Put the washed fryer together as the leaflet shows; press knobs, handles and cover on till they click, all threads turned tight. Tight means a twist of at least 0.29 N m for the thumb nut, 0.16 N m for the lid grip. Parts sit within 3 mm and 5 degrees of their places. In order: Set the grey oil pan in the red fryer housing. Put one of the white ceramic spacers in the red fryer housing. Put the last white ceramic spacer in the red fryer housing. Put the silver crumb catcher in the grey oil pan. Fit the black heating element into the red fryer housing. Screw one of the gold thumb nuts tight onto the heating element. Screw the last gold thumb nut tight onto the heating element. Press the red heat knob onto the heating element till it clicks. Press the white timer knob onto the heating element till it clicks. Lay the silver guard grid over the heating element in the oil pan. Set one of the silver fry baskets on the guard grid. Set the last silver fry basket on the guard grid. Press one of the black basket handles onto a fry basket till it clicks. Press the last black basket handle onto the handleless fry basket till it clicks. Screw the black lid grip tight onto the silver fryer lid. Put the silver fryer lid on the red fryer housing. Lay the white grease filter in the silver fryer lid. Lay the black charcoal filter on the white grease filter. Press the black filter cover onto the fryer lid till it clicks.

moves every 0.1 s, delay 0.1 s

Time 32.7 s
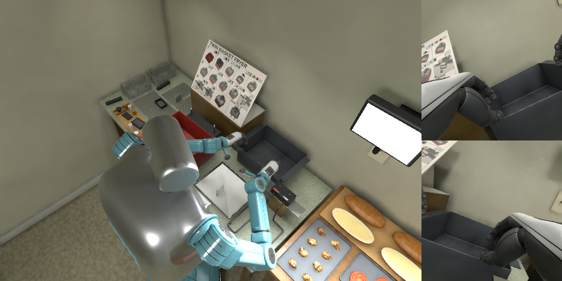C552 R572789440513582556578456545026t515526625i521567625m504568625e547770329 L542789473551585513443545432026t515473625i521433625m504433625e430768455

R501519501 L501519499
R500524500e496503499 L500525500
R500523500e496503499 L500524500
R500518500 L500518500
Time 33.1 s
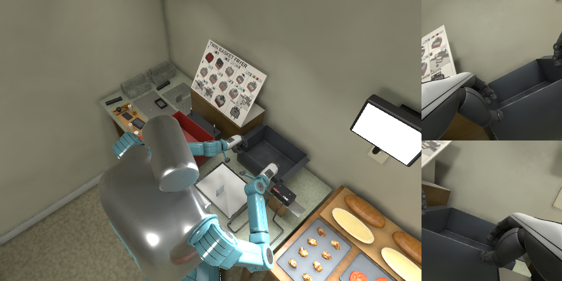C552 R572797440513582556578456545026t515526625i521567625m504568625e545771328 L542797473551585513443545431026t515473625i521433625m504433625e430770453

R500511500 L500510499
hold
hold
hold
